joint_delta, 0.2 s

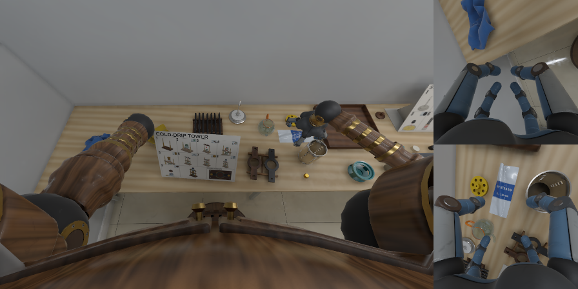R joints 90 65 -111 122 39 -81 -107, 549 -467 193, 28 -19 -94, -79 51 -34, 123, tips 0 -71 179, 71 0 179, 0 71 179, -71 0 178. L joints 1 55 124 140 -15 -106 -35, 205 609 213, 37 31 -87, 33 -93 -19, 38, tips 0 29 179, 29 0 179, 0 -29 179, -29 0 179. Torso joints 526. Base. Camera 97 -3 950, 45 -1 -89, -2 -100 0

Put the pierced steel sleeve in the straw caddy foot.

R528538486487541491443501t500500500i500500500m500500500r500500500 L499500501499500502500500t500500500i500500500m500500500r500500500 T501 B500500500
